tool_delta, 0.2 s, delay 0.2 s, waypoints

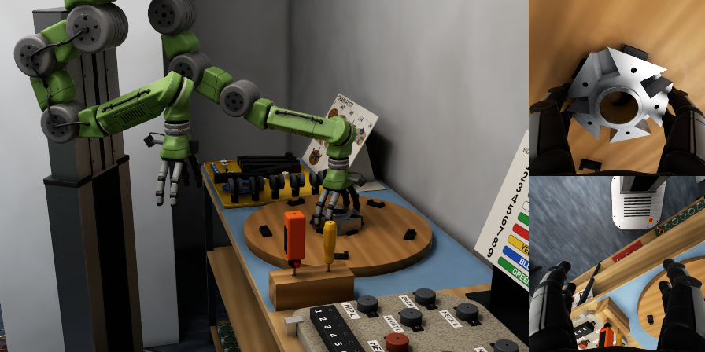R -214 551 1536, 0 100 0, 32 0 95, 126, tips 18 -74 147, 18 74 147, -18 74 147, -18 -74 147. L 207 722 1783, 1 100 -1, -66 0 -75, 126, tips 18 74 146, 18 -70 147, -18 -72 146, -18 73 145. Base. Camera 782, 0 32 95, 100 1 0

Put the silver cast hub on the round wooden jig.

R501501500 L500500498500499500500t500503500i500497500m500497500r500502500 B500500500
